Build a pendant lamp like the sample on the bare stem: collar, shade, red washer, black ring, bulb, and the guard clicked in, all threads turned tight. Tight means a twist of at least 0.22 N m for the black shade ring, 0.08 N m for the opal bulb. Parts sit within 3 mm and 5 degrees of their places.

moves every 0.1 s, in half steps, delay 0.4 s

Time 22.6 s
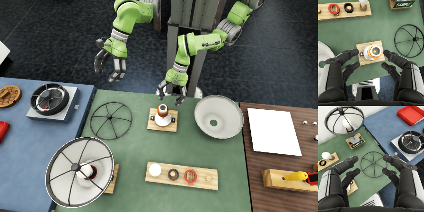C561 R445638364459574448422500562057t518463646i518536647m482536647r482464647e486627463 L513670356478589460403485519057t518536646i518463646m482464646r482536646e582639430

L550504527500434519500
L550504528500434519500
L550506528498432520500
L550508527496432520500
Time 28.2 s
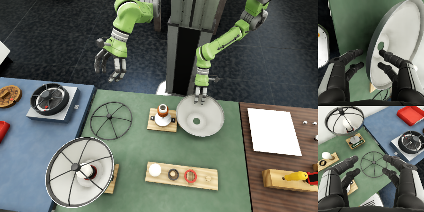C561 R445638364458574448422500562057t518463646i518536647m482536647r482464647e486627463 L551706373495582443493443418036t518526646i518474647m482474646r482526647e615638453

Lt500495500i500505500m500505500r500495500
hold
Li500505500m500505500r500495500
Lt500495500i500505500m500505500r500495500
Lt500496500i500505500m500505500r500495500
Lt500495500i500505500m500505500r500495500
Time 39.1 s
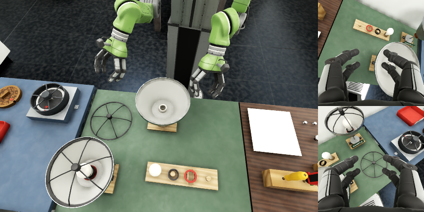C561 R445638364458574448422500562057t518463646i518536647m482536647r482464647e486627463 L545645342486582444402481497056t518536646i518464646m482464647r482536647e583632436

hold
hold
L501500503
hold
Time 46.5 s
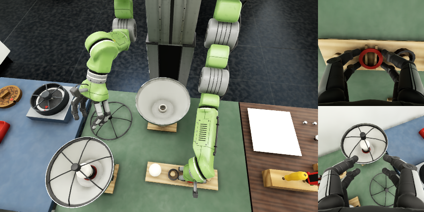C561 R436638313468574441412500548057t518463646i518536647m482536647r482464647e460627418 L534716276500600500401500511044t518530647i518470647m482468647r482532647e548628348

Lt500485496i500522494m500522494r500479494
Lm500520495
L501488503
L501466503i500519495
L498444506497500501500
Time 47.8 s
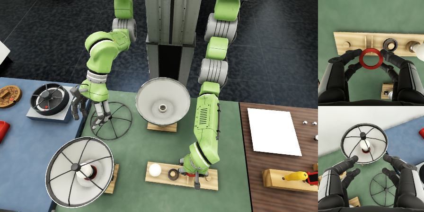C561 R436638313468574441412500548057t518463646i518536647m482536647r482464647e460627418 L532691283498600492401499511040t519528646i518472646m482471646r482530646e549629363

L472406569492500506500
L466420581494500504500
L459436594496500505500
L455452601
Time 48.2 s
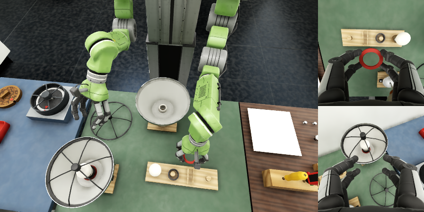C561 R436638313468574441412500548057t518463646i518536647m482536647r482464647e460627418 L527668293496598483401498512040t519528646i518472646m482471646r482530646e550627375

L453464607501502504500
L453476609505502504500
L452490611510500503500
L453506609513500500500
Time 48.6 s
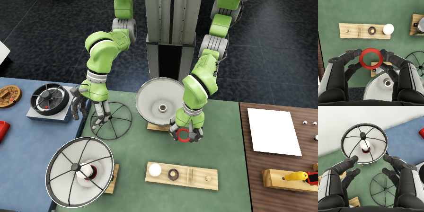C561 R436638313468574441412500548057t518463646i518536647m482536647r482464647e460627418 L519654311492597478401495511040t519528646i518472646m482471646r482530646e553625389

L453524607516500497500
L458542592518502495500
L468560567518502495500
L480572544514500494500
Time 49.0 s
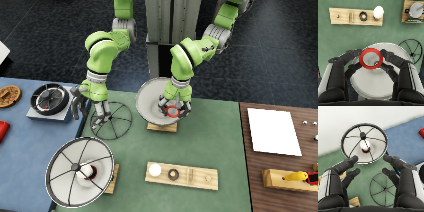C561 R436638313468574441412500548057t518463646i518536647m482536647r482464647e460627418 L510651334491598482401493512040t519528646i518472646m482471646r482530646e557624400

L488580525513500494500
L494576513511500493500
L498570506508500494500
L499552502
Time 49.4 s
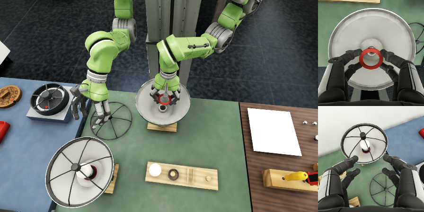C561 R436638313468574441412500548057t518463646i518536647m482536647r482464647e460627418 L503663349495600493401496511040t519528646i518472646m482471646r482530646e559627402

L502534501503500499500
L502516501
hold
hold
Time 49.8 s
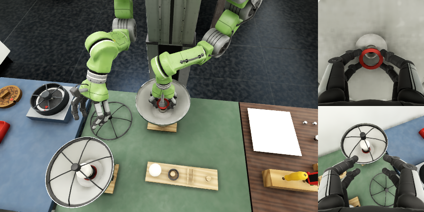C561 R436638313468574441412500548057t518463646i518536647m482536647r482464647e460627418 L502678351499600499401500511040t519528646i518472646m482471646r482530646e558632401

hold
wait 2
L500502500
L500504500498500499500
L501506498
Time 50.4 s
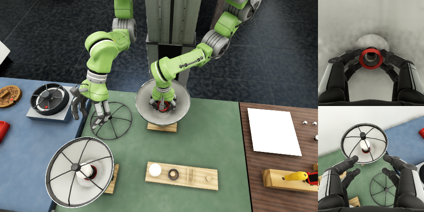C561 R436638313468574441412500548057t518463646i518536647m482536647r482464647e460627418 L502680351500600500401500511040t519528646i518472646m482471646r482529646e558633401

L501506498497500501500
L501506498
L500508500
L500508500
L499508502
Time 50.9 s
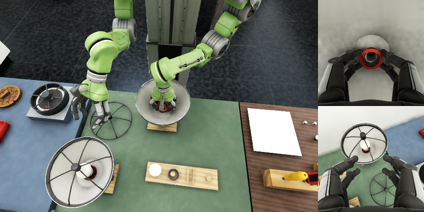C561 R436638313468574441412500548057t518463646i518536647m482536647r482464647e460627418 L502681350500600499401500511040t519528646i518472646m482471646r482530646e558634401

L501508503
L501510503t499486496i501519494m501518495r501481494
L500508500i501519494m501518495r501481494
L500508500i501519495m501518496r501481495
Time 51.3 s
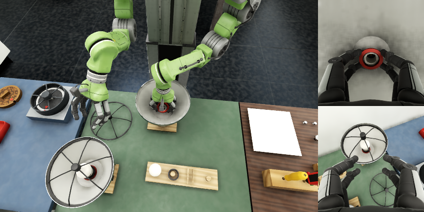C561 R436638313468574441412500548057t518463646i518536647m482536647r482464647e460627418 L502683350499600499401500511040t519528646i518472646m482471646r482530646e559635401

L501508503i501519494m501519495r501481495
L501504503i501519494m501519495r501481495
Li501519494m501519495r501481495
Li501519494m501519495r501481495
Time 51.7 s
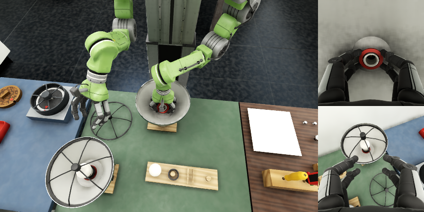C561 R436638313468574441412500548057t518463646i518536647m482536647r482464647e460627418 L502684350499600499401500511040t519528646i518472646m482471646r482529646e559635401

Li501519494m501519495r501481495
Lt500493498i501510498m501510498r501490498
Lt500499500i500501500m500501500r500499500
Lt500501500i500499500m500499500r500501500
Lt500502500i500499500m500498500r500501500
Lt500502500i500498500m500498500r500502500
Lt500502500i500498500m500497500r500503500
Lt500503500i500496500m500496500r500504500
Lm500496500r500504500
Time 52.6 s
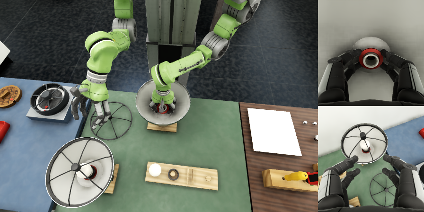C561 R436638313468574441412500548057t518463646i518536647m482536647r482464647e460627418 L502685350499600499401500511045t519530646i518470646m482469646r482531646e559636401

Lm500496501
Li500498500
Li500498500r500502500
L502500501i500499500r500501500
Li500501500m500497500r500499500
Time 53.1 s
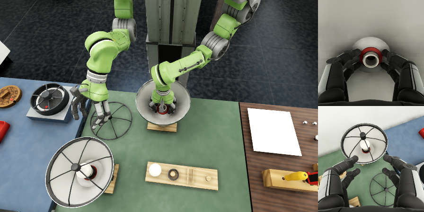C561 R436638313468574441412500548057t518463646i518536647m482536647r482464647e460627418 L502685350499600499401500511051t519533646i518467646m482466646r482534646e559636401

L501498503r500498500
L501486503
L501466503i500500499m500500501
L502442501497496501500i500499500m500502500
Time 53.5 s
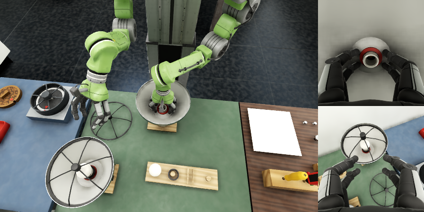C561 R436638313468574441412500548057t518463646i518536647m482536647r482464647e460627418 L502685350500600499401500511053t519534646i518465646m482465646r482536646e559636401

L499424502497488503500t500501500r500500501
L501408498494476506500m500501500
L505396491493464510500
L510404470490456512500
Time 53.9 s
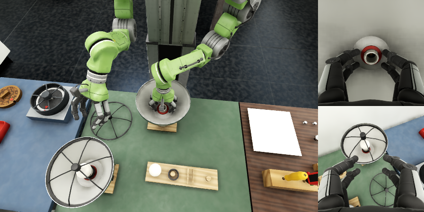C561 R436638313468574441412500548057t518463646i518536647m482536647r482464647e460627418 L502678350499600498401499510052t519534646i518466646m482464647r482534646e559633401

L513424441490450512500
L515452419492448512500e475490473
L517472402492446512500e474498462
L519488395493446510500e474500456
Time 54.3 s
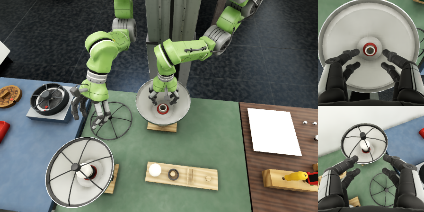C561 R436638313468574441412500548057t518463646i518536647m482536647r482464647e460627418 L503658347493599491401492486053t519535646i518465646m482465647r482535647e558627401

L520500393494444511500
L519512395499444510500
L521522395501446509500
L518534397502446507500
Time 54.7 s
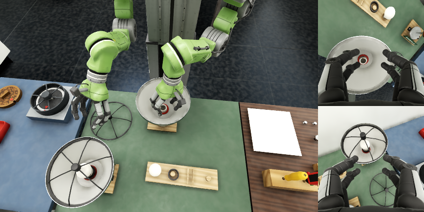C561 R436638313468574441412500548057t518463646i518536647m482536647r482464647e460628418 L506651327490598483415482451053t519535646i518465646m482465647r482535647e552625393

L517548400505446504500
L517566409508450502500
L515584421510456503500
L511600439510466501500
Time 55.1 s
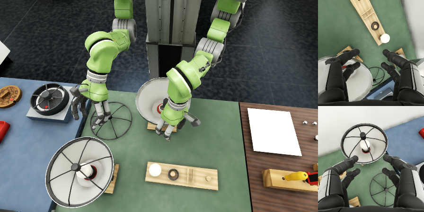C561 R436638313468574441412500548057t518463646i518536647m482536647r482464647e460628418 L510655305491598480443479421053t519535646i518465646m482465647r482535647e547628379

L508612454511474499500
L505616466511480497500
L503616470513482498500
L504602474511486497500
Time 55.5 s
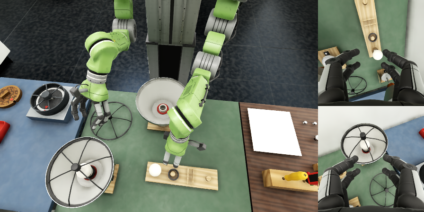C561 R436638313468574441412500548057t518463646i518536647m482536647r482464647e460628418 L513672287496599487471486405053t519535646i518465646m482465647r482535647e543631365

L502584480509490499500
L502560488504492499500
L501538496503494499500
L500518500
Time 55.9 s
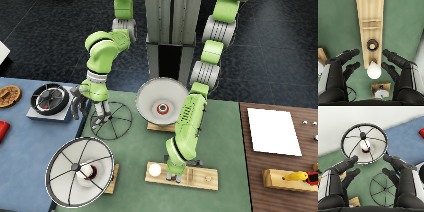C561 R436638313468574441412500548057t518463646i518536647m482536647r482464647e460628418 L514695280499600497485497401053t519535646i518465646m482465647r482535647e541632355

L499506502
hold
hold
hold
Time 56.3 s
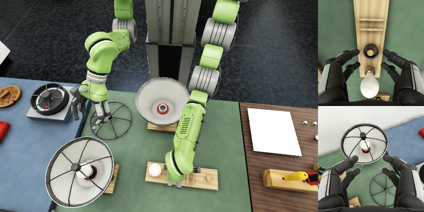C561 R436638313468574441412500548057t518463646i518536647m482536647r482464647e460628418 L515704278500600500489500401053t519535646i518465646m482465647r482535647e540630350

hold
L499514502t500501500i500499500m500499500r500501499
L499528502
L499532502
L499528502r500501500
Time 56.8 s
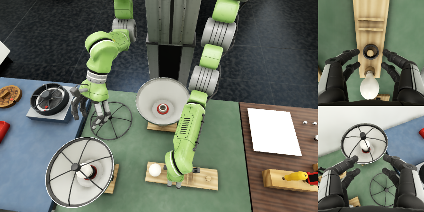C561 R436638313468574441412500548057t518463646i518536647m482536647r482464647e460628418 L515705278500600500489500401053t519535646i518465646m482465647r482535647e540630350

L501528503
L501524503
L501518503
L501512503
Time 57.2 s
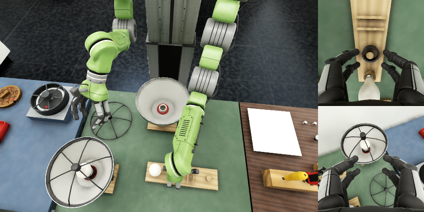C561 R436638313468574441412500548057t518463646i518536647m482536647r482464647e460628418 L514711278500600500489500401055t519535646i518465646m482464647r482535646e539630349

L502506501500500500500
L501502503
hold
hold
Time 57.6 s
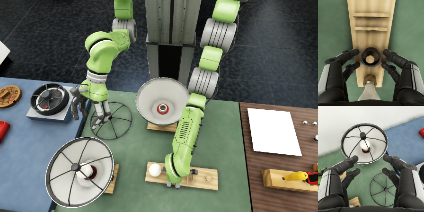C561 R436638313468574441412500548057t518463646i518536647m482536647r482464647e460628418 L514716278500600500489500401055t519535646i518465646m482464647r482536646e539630348

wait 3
L501496503
hold
L501498503
hold
hold
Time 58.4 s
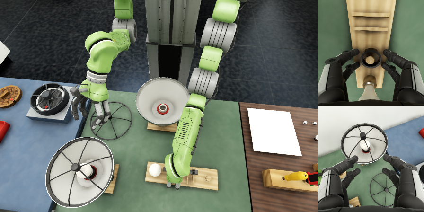C561 R436638313468574441412500548057t518463646i518536647m482536647r482464647e460628418 L514716278500600500489500401055t519535646i518465646m482464647r482536646e539630348

Lt500498500i500502500m500503500r500497500
Lt500496500i500504500m500505500r500495500
Lt500496500
Lt500495500i500505500m500505500r500495500
Lt500496500i500504500m500505500r500495500
Lt500496500i500504500m500505500r500495500
Lt500496500i500504500m500505500r500495500
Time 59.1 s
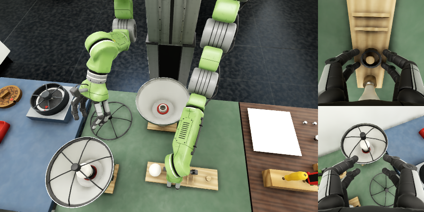C561 R436638313468574441412500548057t518463646i518536647m482536647r482464647e460628418 L514716278500600500489500401051t519533646i518467646m482467647r482533646e539630348

Lt500496500i500504500m500505500r500495500
Lt500496500i500504500m500501500r500500501
Lt499500500i500501500m500502500r500499500
Lt500493498i500511497m500512496r500488496
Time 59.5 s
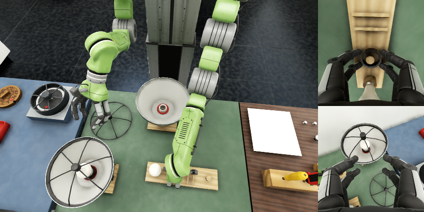C561 R436638313468574441412500548057t518463646i518536647m482536647r482464647e460628418 L514716278500600500489500401041t519528646i518471646m482472647r482528646e539630348

Lt500487496i500519494m500521493r500479493
L501496503t500486496i500519494m500521493r500479493
L501476503
L501456503500498500500
L500440506497488501500t499487495i500519494m500521493r500479493
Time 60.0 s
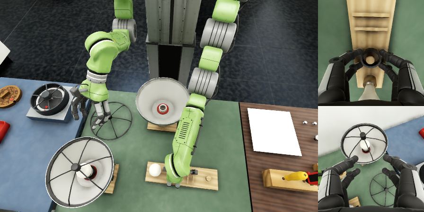C561 R436638313468574441412500548057t518463646i518536647m482536647r482464647e460628418 L514716278500600500489500401036t519526646i518474646m482474646r482526646e539630348

L501430511495472503500t499485495i500522493m500523492r500477492
L498420518494452504500t500483494i500525491m500526490r500474490
L497410522492434506500t500482493i500526490m500527489r500473489
L496404526491426508500
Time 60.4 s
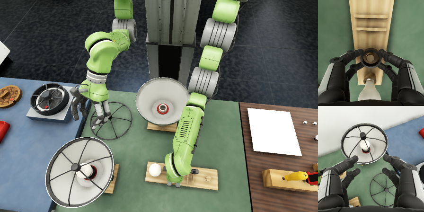C561 R436638313468574441412500548057t518463646i518536647m482536647r482464647e460628418 L514710278500600500490500400034t519525646i518475646m482475646r482525646e540631351

L495402528493424510500m500527490
L495404528494424511500
L497406528494422513500
L496412532496422513500
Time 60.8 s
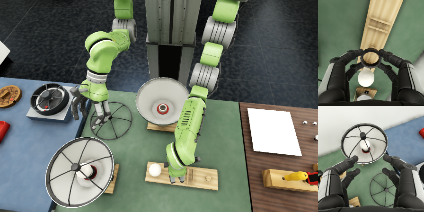C561 R436638313468574441412500548057t518463646i518536647m482536647r482464647e460628418 L514692282498600493528494404033t519524646i518475646m482475646r482524646e542634360

L494420540497422516500
L493430548499424516500
L491442556501424517500
L490452564503424518500
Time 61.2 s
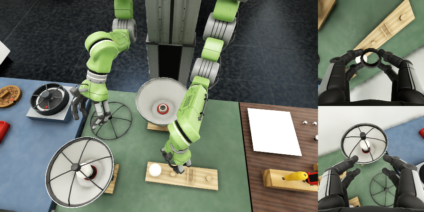C561 R436638313468574441412500548057t518463646i518536647m482536647r482464647e460628418 L513672287494599485575494434033t519524646i518475646m482475646r482524646e544634366

L489460568505424518500
L487468574507424519500
L486474577508424520500
L486480582511424518500
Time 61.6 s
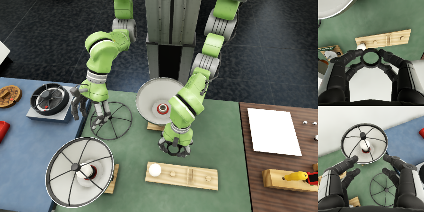C561 R436638313468574441412500548057t518463646i518536647m482536647r482464647e460628418 L511658298492598480599505484033t519524646i518475646m482475646r482524646e545635373

L485486586513424517500
L485492592514424515500
L485498594517424514500
L483512598520426511500
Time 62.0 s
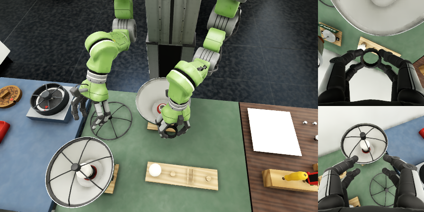C561 R436638313468574441412500548057t518463646i518536647m482536647r482464647e460628418 L509652313489597479591518538033t519524646i518475646m482475646r482524646e547635383

L482526597523428507500
L484544583521436500500
L488562563520446498500e521498526
L493574542516458497500e518510516
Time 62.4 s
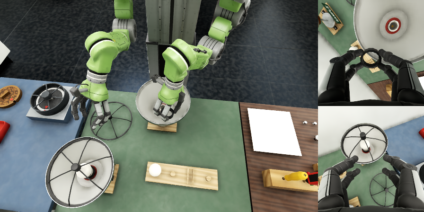C561 R436638313468574441412500548057t518463646i518536647m482536647r482464647e460628418 L505651332489598483554520582033t519524646i518475646m482475646r482524646e553630395

L495576523512468495500
L499572510510478495500
L499558504508484496500
L500542500503490497500t499485495i500522492m500523492r500477492
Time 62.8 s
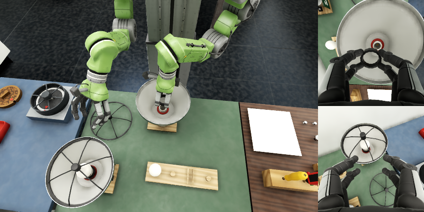C561 R436638313468574441412500548057t518463646i518536647m482536647r482464647e460627418 L502661348495600494514507599033t519524646i518475646m482475646r482524646e558631400

L500522500501496498500t499487496i500520494m500520494r500480494
L502508501t499489496i501518494m501519494r501481494
L501502503
hold
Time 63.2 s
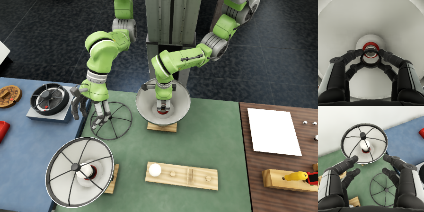C561 R436638313468574441412500548057t518463646i518536647m482536647r482464647e460628418 L502675351499600500498500600033t519524646i518475646m482475646r482524646e557637400

hold
hold
L499502502
L499504502
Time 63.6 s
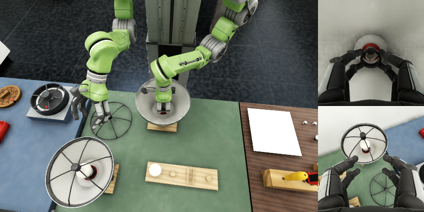C561 R436638313468574441412500548057t518463646i518536647m482536647r482464647e460628418 L502677350500600500498500600034t519525646i518475646m482475646r482525646e557638400

L499506502
L499508502
L499508502
L499508502
L499508502
